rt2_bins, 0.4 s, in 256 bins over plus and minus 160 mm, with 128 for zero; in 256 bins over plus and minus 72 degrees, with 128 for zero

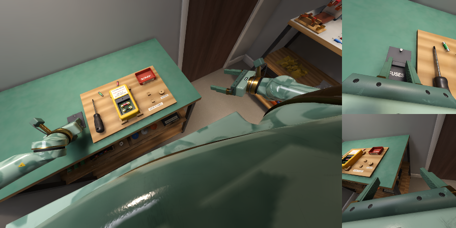R 350 -391 118, 82 35 -44, 40 -91 2, 110. L 494 312 21, 76 5 -65, 6 -100 0, 35. Camera 124 -26 537, 37 -18 -91, -44 -90 0

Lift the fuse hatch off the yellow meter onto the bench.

0 128 128 128 128 128 128 0 128 128 128 128 128 128 135
